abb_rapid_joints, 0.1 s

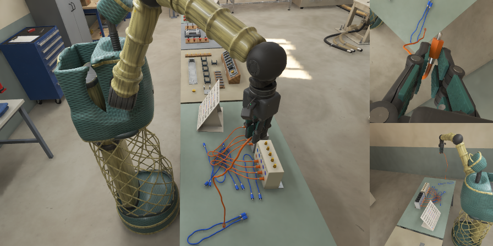R joints 158 7 -57 87 20 -74 -88, 543 -716 669, 7 3 -100, 45 -89 0, 14. Torso joints 830. Base. Camera 307 -1196 1141, 4 76 -65, 99 -10 -5
MoveAbsJ [157.6,7.4,-56.9,87.4,19.7,-74.5,-88.2], vmax, fine, tool0;
g_MoveTo 14.5;
Set_torso [830.0];
Set_base [0.0,0.0,0.0];

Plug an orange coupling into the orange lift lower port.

g_MoveTo 0.0;
Set_base [0.0,0.1,0.0];
